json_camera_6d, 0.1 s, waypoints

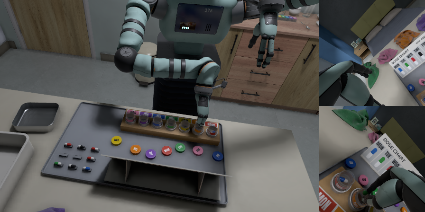R 155 64 861, -7 71 70, -14 69 -71, 0, tips 14 30 105, 13 49 106, 5 37 57. L 278 -150 652, -7 71 70, 0 -70 71, 81, tips 13 10 103, 18 -89 104, 3 -90 105. Base. Camera 721, 7 -71 -70
{"right": {"position": [0.155, 0.064, 0.861], "rotation": [0.987, 0.151, -0.052, -0.143, 0.689, -0.710], "gripper": 0.000, "thumb": [0.014, 0.030, 0.105], "index": [0.013, 0.049, 0.106], "middle": [0.005, 0.037, 0.057]}, "left": {"position": [0.278, -0.150, 0.652], "rotation": [-0.997, -0.050, -0.055, -0.004, -0.704, 0.710], "gripper": 0.081, "thumb": [0.013, 0.010, 0.103], "index": [0.018, -0.089, 0.104], "middle": [0.003, -0.090, 0.105]}, "base": [0.000, 0.000, 0.000]}

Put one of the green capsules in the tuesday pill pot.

{"right": {"position": [0.155, 0.064, 0.861], "rotation": [0.987, 0.151, -0.053, -0.143, 0.689, -0.710], "gripper": 0.007, "thumb": [0.014, 0.025, 0.105], "index": [0.013, 0.053, 0.106], "middle": [0.005, 0.037, 0.058]}, "left": {"position": [0.277, -0.150, 0.652], "rotation": [-0.997, -0.049, -0.053, -0.004, -0.704, 0.710], "gripper": 0.081, "thumb": [0.013, 0.010, 0.103], "index": [0.018, -0.089, 0.104], "middle": [0.003, -0.090, 0.105]}, "base": [0.000, 0.000, 0.000]}
